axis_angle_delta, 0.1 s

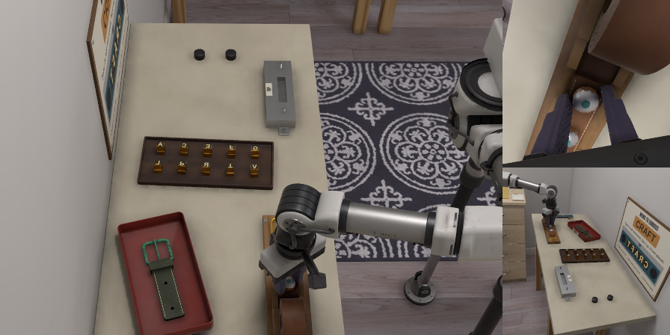R 622 257 825, 1 0 -100, 82 57 0, 31. Camera 757 931 1990, -5 -63 -78, -100 5 3

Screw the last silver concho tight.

position: 0.1 0.0 -0.1; rotation: -0.01 0.03 1.00 3.1; gripper: 2.9
